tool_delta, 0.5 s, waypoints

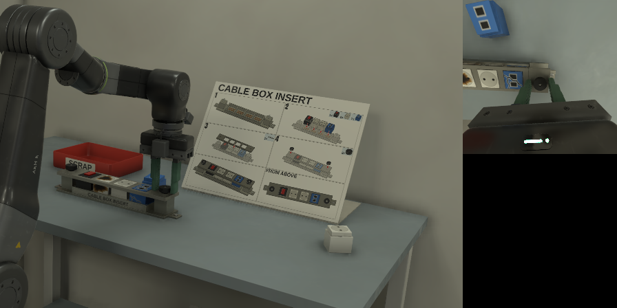R -116 436 1385, 0 100 0, 94 0 -33, 35. Base. Camera 1352, 2 24 97, 100 -8 0

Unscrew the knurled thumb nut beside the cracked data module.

R501500500500500630500 B500500500
